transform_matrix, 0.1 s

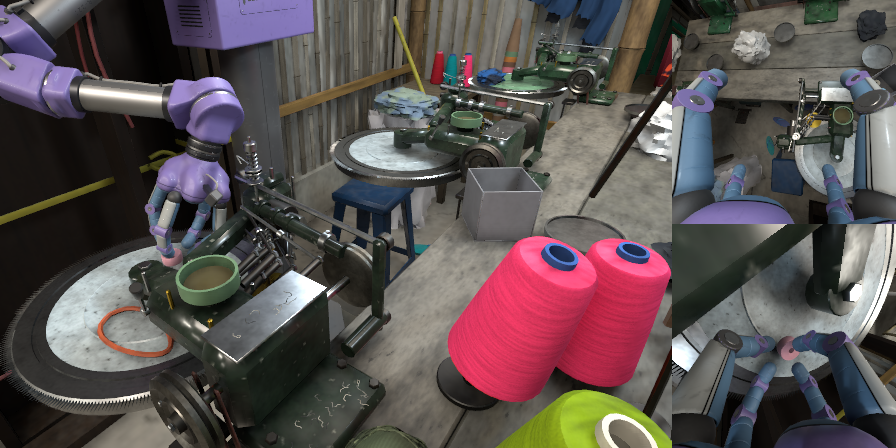R 259 -484 819, -18 -38 -91, -91 -28 30, 42, tips 0 -31 178, 30 0 179, 0 30 179, -30 0 179. L 474 416 1282, 54 20 -82, 62 -75 23, 195, tips 0 110 179, 110 0 179, 0 -110 179, -110 0 179. Camera 895 -852 1260, -50 70 -52, 82 57 -3
right matrix: 0.371 -0.912 -0.176 0.259 -0.880 -0.284 -0.382 -0.484 0.299 0.296 -0.907 0.819; gripper: 0.042; thumb: 0.000 -0.031 0.178; index: 0.030 0.000 0.179; middle: 0.000 0.030 0.179; ring: -0.030 0.000 0.179
left matrix: 0.569 0.621 0.539 0.474 0.631 -0.750 0.197 0.416 0.526 0.228 -0.819 1.282; gripper: 0.195; thumb: 0.000 0.110 0.179; index: 0.110 0.000 0.179; middle: 0.000 -0.110 0.179; ring: -0.110 0.000 0.179

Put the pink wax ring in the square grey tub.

right gripper: 0.046; thumb: 0.000 -0.033 0.178; index: 0.033 0.000 0.179; middle: 0.000 0.033 0.178; ring: -0.034 0.000 0.179
